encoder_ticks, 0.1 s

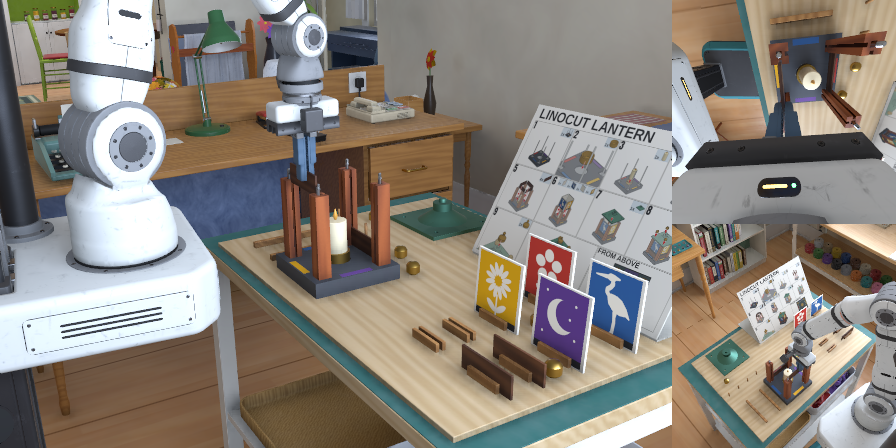R joints -20 8 138 1 35 -76, 372 114 1028, 0 1 -100, 100 10 0, 3. Torso joints 572. Base. Camera -30 -1060 1368, 34 88 -33, 93 -37 -3
1823,2134,3615,2055,2441,1180,3,572,0,0,2048

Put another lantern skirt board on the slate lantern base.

1822,2177,3627,2056,2385,1180,0,572,0,0,2048
